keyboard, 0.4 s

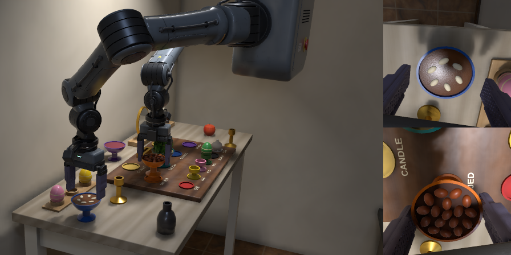R -90 541 1359, 0 100 0, 98 0 -18, 83. L -261 545 1105, 0 100 0, -90 0 43, 94. Base. Camera 634, 2 30 95, 100 -7 0

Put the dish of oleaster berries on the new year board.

R> d1 f11 x4 L> d2 f17
